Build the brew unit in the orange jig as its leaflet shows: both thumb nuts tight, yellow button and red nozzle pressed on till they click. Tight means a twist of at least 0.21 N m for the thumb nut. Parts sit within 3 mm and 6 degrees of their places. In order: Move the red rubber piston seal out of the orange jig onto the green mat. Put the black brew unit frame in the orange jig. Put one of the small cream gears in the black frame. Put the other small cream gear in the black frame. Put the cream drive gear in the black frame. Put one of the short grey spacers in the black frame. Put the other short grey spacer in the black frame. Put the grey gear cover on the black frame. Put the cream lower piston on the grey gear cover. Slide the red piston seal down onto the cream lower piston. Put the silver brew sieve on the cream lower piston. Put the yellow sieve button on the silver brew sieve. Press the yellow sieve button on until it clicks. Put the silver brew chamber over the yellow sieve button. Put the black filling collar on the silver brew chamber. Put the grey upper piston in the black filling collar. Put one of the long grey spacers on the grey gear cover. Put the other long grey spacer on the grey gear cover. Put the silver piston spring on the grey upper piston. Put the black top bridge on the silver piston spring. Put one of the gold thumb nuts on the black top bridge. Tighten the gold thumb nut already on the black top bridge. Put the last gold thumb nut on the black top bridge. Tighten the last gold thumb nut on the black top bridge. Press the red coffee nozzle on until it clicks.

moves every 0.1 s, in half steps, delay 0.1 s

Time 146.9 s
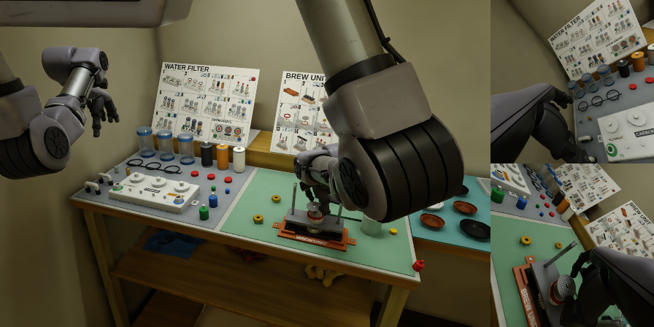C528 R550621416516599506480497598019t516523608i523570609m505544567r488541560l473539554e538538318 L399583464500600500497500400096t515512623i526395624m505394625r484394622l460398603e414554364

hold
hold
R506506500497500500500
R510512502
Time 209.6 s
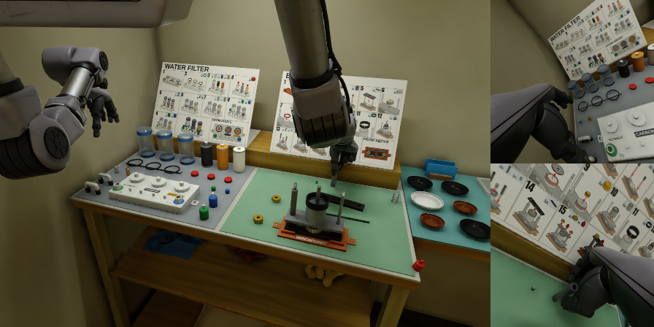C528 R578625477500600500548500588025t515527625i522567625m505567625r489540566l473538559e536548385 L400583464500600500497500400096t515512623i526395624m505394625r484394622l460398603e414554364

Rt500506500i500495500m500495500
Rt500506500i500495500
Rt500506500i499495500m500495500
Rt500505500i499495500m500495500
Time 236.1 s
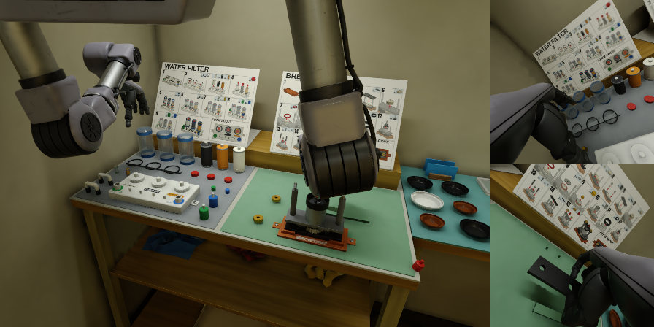C528 R567613438509600497545499589016t514524609i523566609m505545563r488543556l472540551e533547337 L417583484500600500487500401096t515512623i526395624m505394625r484394622l460398603e421554383

R446436430500492500500
R448436431499492501500
R448442431499492501500
R458482443499494501500
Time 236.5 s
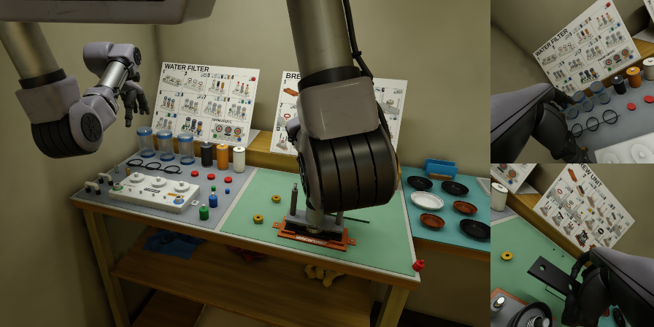C528 R556599422509600498540499592016t514524609i523566609m505545563r488543556l472540551e527538320 L417583484500600500487500401096t515512623i526395624m505394625r484394622l460398603e421554383

R472522463501496501500
R485526481
hold
hold
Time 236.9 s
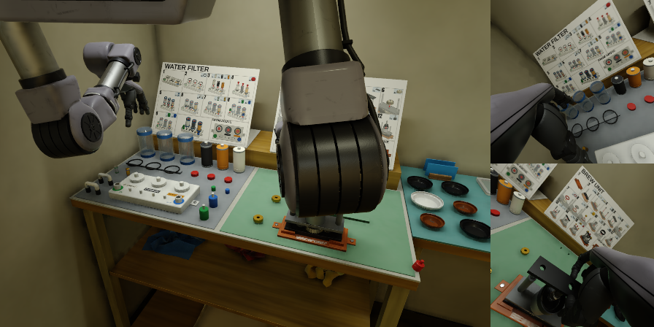C528 R550601415509600498537498593016t514524609i523566609m505545563r488543556l472540551e521536315 L417583484500600500487500401096t515512623i526395624m505394625r484394622l460398603e421554383

R501500501499500501500
hold
Rt503509496l500501500
hold
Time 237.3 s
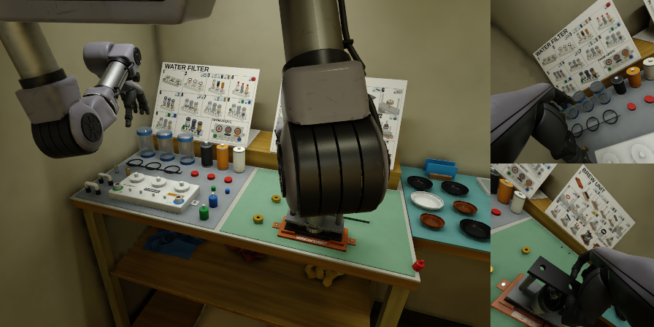C528 R550601415508600498537499593016t515524609i523566609m505545563r488543556l472540551e522536316 L417583484500600500487500401096t515512623i526395624m505394625r484394622l460398603e421554383

R499508499500504500500
R499516499500508503500
R497516500
R499514501500504500500
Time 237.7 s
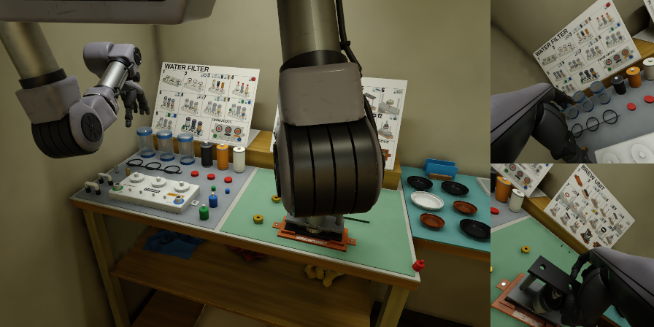C528 R550603415507600497540500591016t515525608i523566609m505545563r488543556l472541551e520537317 L417583484500600500487500401096t515512623i526395624m505394625r484394622l460398603e421554383

R499514501
R499514501
R501508499
R500502500
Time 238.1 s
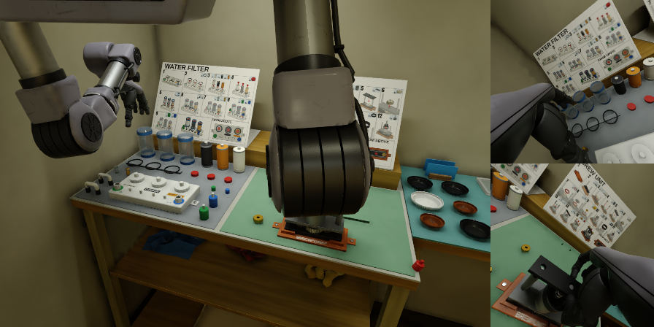C528 R550606415507600497542500591016t515525608i523566609m505545563r488543556l472541551e519538318 L417583484500600500487500401096t515512623i526395624m505394625r484394622l460398603e421554383

hold
hold
R500512500
R500522500
R500520500
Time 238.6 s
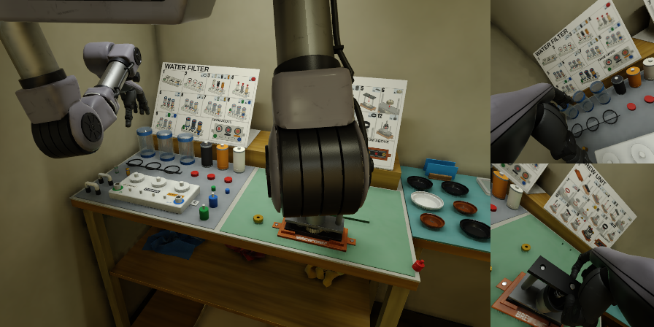C528 R550608415508600497542500591016t515525608i523566609m505545563r488543556l472541551e519538318 L417583484500600500487500401096t515512623i526395624m505394625r484394622l460398603e421554383

R500512500t502507498i499493498
Rt501502499i500497499
Rt500499500i500501500
hold
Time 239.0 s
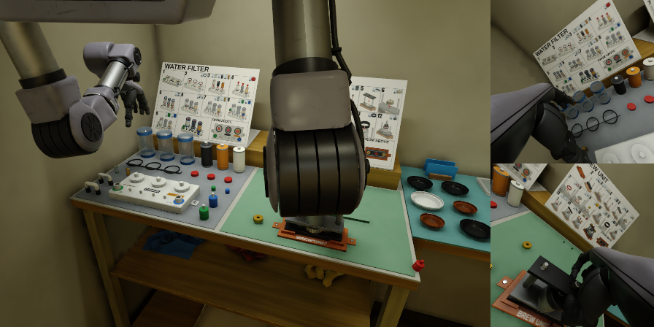C528 R550610415507600497541499591017t515524608i523567609m505545563r488543556l472541551e518539319 L417583484500600500487500401096t515512623i526395624m505394625r484394622l460398603e421554383

Rt500499500
Rt500499500i500501500
Rt500496500i500503500
Rt501494500i501507500m500499503r500499503l500499502
Rm500499506r500497506l501498505
Rt500499500i500503500m500500506r500497507l501498506
